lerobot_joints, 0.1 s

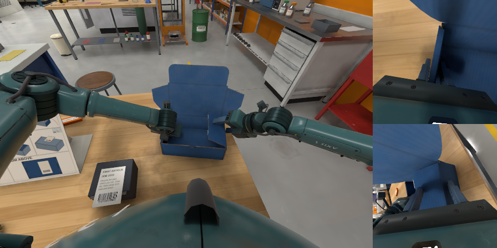R joints 62 52 -81 110 -125 38 -102, 510 -107 100, 51 53 -68, -3 -78 -63, 62. L joints 85 24 -116 96 -131 68 -96, 522 121 23, 47 16 -87, -4 -98 -20, 23. Torso joints 424. Base. Head 4 47. Camera 106 5 532, 68 5 -73, 7 -100 0
{"right_j1.pos": 61.6, "right_j2.pos": 51.6, "right_j3.pos": -81.0, "right_j4.pos": 110.1, "right_j5.pos": -125.3, "right_j6.pos": 37.9, "right_j7.pos": -101.5, "right_grip.pos": 56, "left_j1.pos": 84.9, "left_j2.pos": 24.1, "left_j3.pos": -116.3, "left_j4.pos": 95.9, "left_j5.pos": -130.6, "left_j6.pos": 67.9, "left_j7.pos": -96.5, "left_grip.pos": 21, "t1.pos": 423.8, "forward.pos": 0.0, "left.pos": 0.0, "turn_left.pos": 0.0, "pan.pos": 4.0, "tilt.pos": 46.9}

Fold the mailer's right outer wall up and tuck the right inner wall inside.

{"right_j1.pos": 63.6, "right_j2.pos": 46.9, "right_j3.pos": -82.4, "right_j4.pos": 109.9, "right_j5.pos": -131.4, "right_j6.pos": 48.6, "right_j7.pos": -98.3, "right_grip.pos": 56, "left_j1.pos": 83.6, "left_j2.pos": 23.9, "left_j3.pos": -117.4, "left_j4.pos": 95.1, "left_j5.pos": -133.4, "left_j6.pos": 67.1, "left_j7.pos": -94.9, "left_grip.pos": 20, "t1.pos": 422.7, "forward.pos": 0.0, "left.pos": 0.0, "turn_left.pos": 0.0, "pan.pos": 4.0, "tilt.pos": 46.9}
